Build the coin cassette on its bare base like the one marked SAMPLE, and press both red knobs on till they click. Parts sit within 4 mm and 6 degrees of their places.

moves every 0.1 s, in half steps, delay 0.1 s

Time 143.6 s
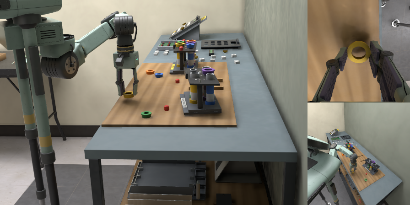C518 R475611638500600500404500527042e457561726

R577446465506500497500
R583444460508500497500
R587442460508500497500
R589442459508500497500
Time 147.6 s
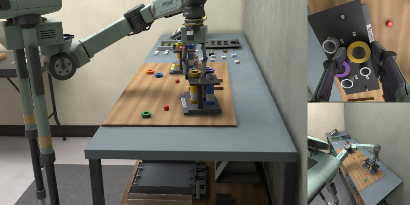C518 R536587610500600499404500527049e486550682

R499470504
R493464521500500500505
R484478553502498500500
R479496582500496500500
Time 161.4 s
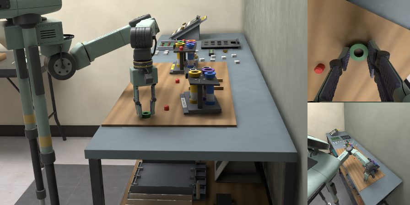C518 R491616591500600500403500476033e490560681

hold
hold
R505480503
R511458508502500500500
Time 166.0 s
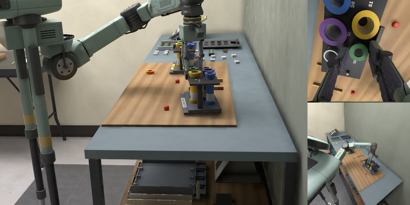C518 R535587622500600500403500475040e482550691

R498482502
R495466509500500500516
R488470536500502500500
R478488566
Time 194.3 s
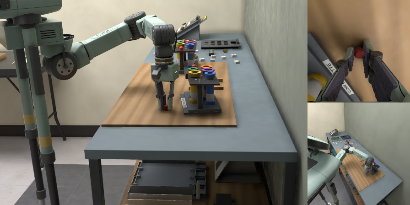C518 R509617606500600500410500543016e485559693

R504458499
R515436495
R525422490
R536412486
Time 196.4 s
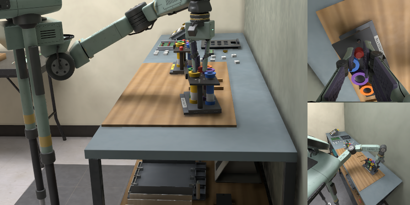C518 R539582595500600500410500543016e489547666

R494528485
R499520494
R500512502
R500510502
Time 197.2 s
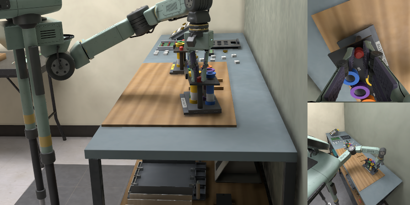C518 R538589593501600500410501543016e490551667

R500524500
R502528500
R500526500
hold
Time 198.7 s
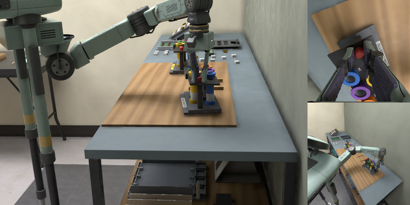C518 R538590593500600500410500544023e490551666

hold
hold
R500492500
R500476500
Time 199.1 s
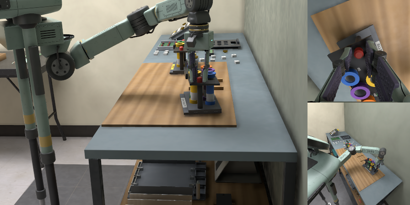C518 R538589593500600500410500544026e490551666

R496456503500500500540
R491442508500500500540
R477438522500500500540
R459444537500500500540
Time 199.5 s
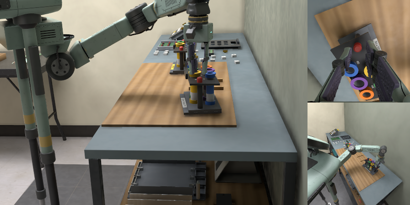C518 R536580594500600500410500544032e488545666

R449452547500498500540
R449458547500500500540
R456464542500500502540
R465474532500500502538
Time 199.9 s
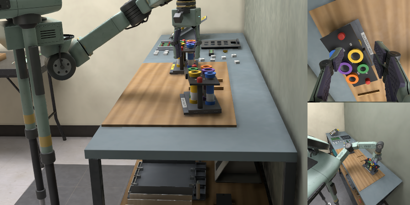C518 R527570602501600500410501544062e483541675

R473482523
R484488513
R493494507
hold
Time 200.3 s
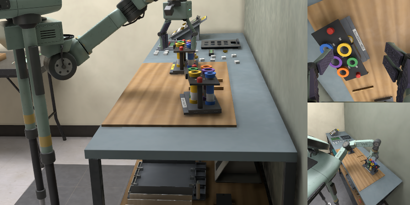C518 R522566608500600500410500544097e480539681

hold
hold
hold
hold
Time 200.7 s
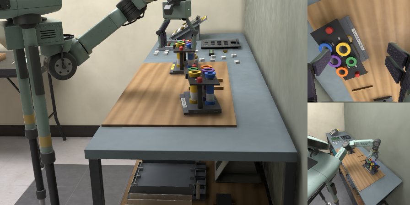C518 R521566608500600500410500544100e480539681

hold
hold
hold
hold
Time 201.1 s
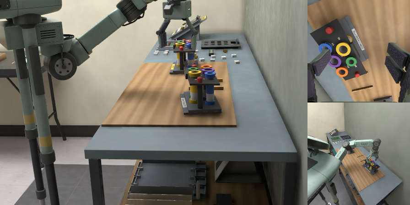C518 R521566608500600500410500544100e480539681

done
